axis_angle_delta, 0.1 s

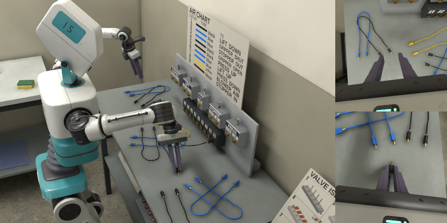R 451 -243 870, -4 -50 -87, -100 8 0, 14. L 478 351 1078, 27 4 -96, 14 -99 0, 45. Base. Camera -124 -1472 2010, 34 78 -52, 92 -39 1

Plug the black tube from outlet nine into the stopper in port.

right position: 0.2 0.1 3.0; rotation: 0.01 -0.03 1.00 2.8; gripper: 0.0
left position: 0.0 0.0 0.0
